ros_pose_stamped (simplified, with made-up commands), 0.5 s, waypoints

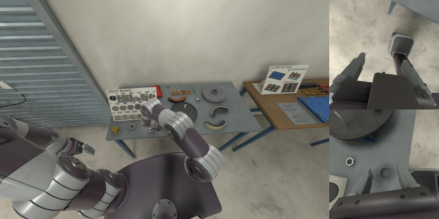R 443 -116 55, 11 -57 -82, -99 -17 -1, 62. L 260 362 313, 0 0 -100, 0 -100 0, 94. Base. Camera 13 -16 909, 57 -15 -81, -25 -97 0
right_pose: {position: {x: 0.4430, y: -0.1163, z: 0.0546}, orientation: {x: 0.727, y: -0.616, z: 0.235, w: 0.192}}
right_gripper: {position: 0.0620}
left_pose: {position: {x: 0.2604, y: 0.3616, z: 0.3128}, orientation: {x: 1.000, y: 0.000, z: 0.001, w: 0.000}}
left_gripper: {position: 0.0940}
base: {forward: 0.0000, left: 0.0000, turn_left: 0.000}

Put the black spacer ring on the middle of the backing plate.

right_pose: {position: {x: 0.4441, y: -0.1188, z: 0.0189}, orientation: {x: 0.725, y: -0.617, z: 0.238, w: 0.193}}
left_pose: {position: {x: 0.2609, y: 0.3609, z: 0.3128}, orientation: {x: 1.000, y: 0.000, z: 0.001, w: 0.000}}
